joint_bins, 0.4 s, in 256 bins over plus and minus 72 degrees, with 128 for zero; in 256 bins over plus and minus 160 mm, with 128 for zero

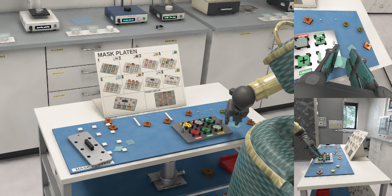R joints 135 51 42 139 -118 -80 -61, 612 -281 84, 55 -34 -76, -53 -85 0, 29. Torso joints 572. Camera -551 823 963, 77 -45 -46, -48 -88 6

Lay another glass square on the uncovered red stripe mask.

124 117 136 125 127 141 115 46 128
